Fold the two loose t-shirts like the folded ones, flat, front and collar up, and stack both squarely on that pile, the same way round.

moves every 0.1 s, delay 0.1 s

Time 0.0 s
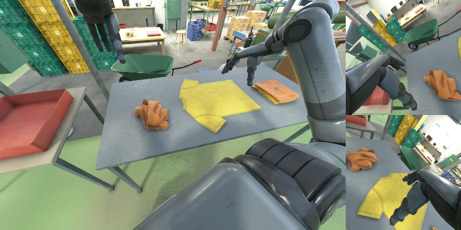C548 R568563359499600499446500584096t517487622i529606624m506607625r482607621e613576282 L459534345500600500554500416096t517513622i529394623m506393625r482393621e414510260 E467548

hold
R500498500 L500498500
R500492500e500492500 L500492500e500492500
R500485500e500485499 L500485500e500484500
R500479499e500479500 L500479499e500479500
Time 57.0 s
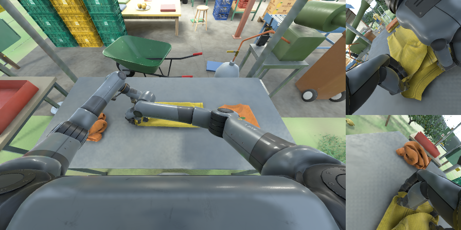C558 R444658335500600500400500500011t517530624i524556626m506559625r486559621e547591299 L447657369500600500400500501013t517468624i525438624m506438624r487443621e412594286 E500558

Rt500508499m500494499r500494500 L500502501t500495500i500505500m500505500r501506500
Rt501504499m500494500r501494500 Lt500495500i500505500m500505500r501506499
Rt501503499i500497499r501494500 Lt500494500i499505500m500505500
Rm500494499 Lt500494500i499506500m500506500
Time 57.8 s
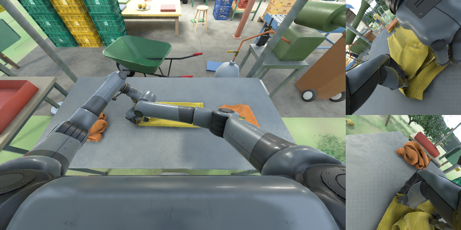C558 R445658335500600500400500500001t516534624i524550625m506552625r487548621e547592299 L448657369500600500400500501000t517463625i524446626m506447626r487453621e413594286 E500558

Lt506458478i498525488m500513492
Lt507455474i498528486m500515492
Lt507455475
Rt508542478
Rm500487493 L499502500
R502497500 L500497500
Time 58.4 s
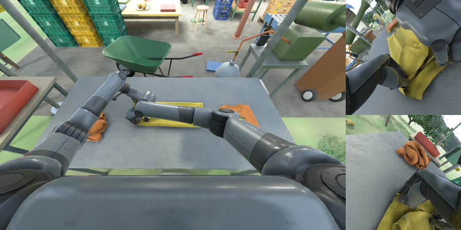C558 R445658335500600500400500500000t515536624i524551625m506552625r487548621e547592299 L448657369500600500400500501000t516460625i524446626m506447625r487453621e413594286 E500558

R504489500 L501489500
R505482499 L504483501
R507478499i498474486 L506479500
R508477498e514492507 L507477499
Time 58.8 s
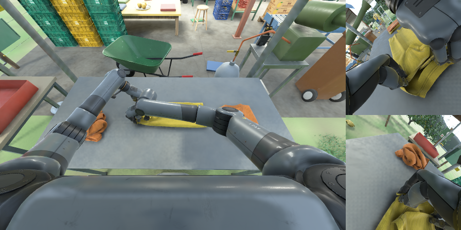C558 R447653334500600500400500500000t514537624i524551625m506552625r487548621e551591299 L449652368500600500400500501000t516460625i524446626m506447626r487453621e412594285 E500558

R509476499 L508477500
R510475500 L510477500
R512474500500500500500 L512476500
R515474499 L514475500
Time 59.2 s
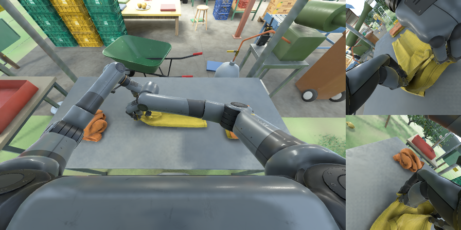C558 R451642334500600500400500500000t514537624i524551625m506552625r487548621e557588302 L453641368500600500400500501000t516460625i524446626m506447626r487453621e410592285 E500558

R516474499 L516474500
R518476499 L518476500
R519477499 L519478500
R521478499 L520479500
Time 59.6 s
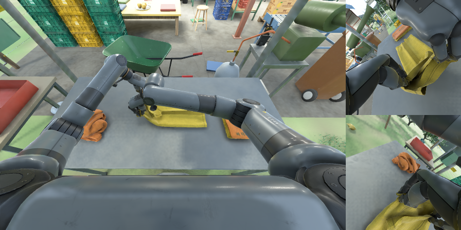C558 R460630333500600500400500500000t514537624i524551625m506552625r487548621e567584303 L461630368500600500400500501000t516460625i524446626m506447626r487453621e411590288 E500558

R523479500 L522480500
R526481500 L524482500
R527483499 L526484500
R527487499 L526487500
